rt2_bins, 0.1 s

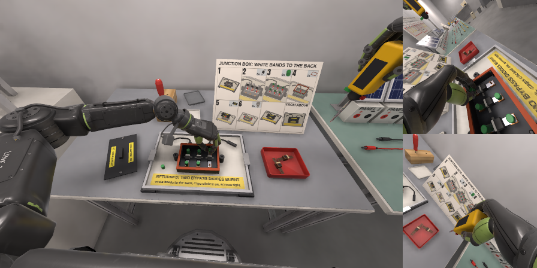R 455 -379 331, 0 0 -100, 94 34 0, 36, tips 16 21 124, 21 72 126, 4 72 125, -13 67 121, -28 67 109. L 417 -5 40, 1 -16 -99, -1 99 -16, 3, tips 15 -38 124, 23 -56 126, 6 -57 125, -10 -42 56, -22 -42 51. Base. Head 4 48. Camera 101 3 479, 66 4 -75, 7 -100 0

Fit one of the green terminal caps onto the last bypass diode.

0 128 128 128 128 128 128 199 128 128 128 128 128 128 128 128 128 128 128 128 128 128 128 128 128 127 128 128 128 255 128 128 128 128 128 128 128 128 128 128 128 128 128 128 128 128 128 128 128 128
